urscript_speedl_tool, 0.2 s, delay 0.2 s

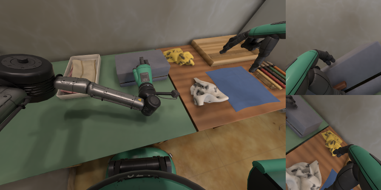R 353 221 301, 0 100 1, -43 -1 90, 96, tips 15 -12 123, 24 106 124, 7 106 126, -10 40 66, -21 39 59. L 14 346 359, -8 66 75, 16 75 -64, 78, tips 16 0 125, 24 -93 126, 6 -93 125, -10 -40 66, -21 -39 59. Base. Head -4 44. Camera 423, 1 85 53, 100 -2 0

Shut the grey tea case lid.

speedl(in_tool([0.000, 0.000, 0.000, 0.00, 0.00, 0.00]), a=5) # right
rq_move(0) # right
set_thumb([0.000, 0.000, 0.000]) # right
set_index([0.000, 0.000, 0.000]) # right
set_middle([0.000, 0.000, 0.000]) # right
set_ring([0.000, 0.000, 0.000]) # right
set_little([0.000, 0.000, 0.000]) # right
speedl(in_tool([-0.001, 0.014, 0.006, 0.07, 0.00, 0.01]), a=5) # left
rq_move(50) # left
set_thumb([0.000, 0.000, 0.000]) # left
set_index([0.000, 0.000, 0.000]) # left
set_middle([0.000, 0.000, 0.000]) # left
set_ring([0.000, 0.000, 0.000]) # left
set_little([0.000, 0.000, 0.000]) # left
set_base([0.000, 0.000, 0.00])
set_head([0.00, 0.00])
